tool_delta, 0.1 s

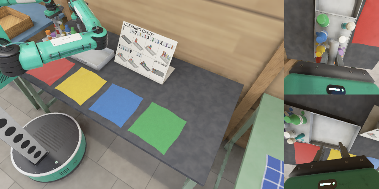R -399 789 1168, 0 100 0, 99 0 -12, 48. L -635 825 1305, -1 100 1, -54 0 -84, 21. Base. Camera 1008, 0 79 61, 100 0 0

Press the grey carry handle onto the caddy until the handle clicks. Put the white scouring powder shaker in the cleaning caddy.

R500500500500500500499 L501500500499500500479 B500500500
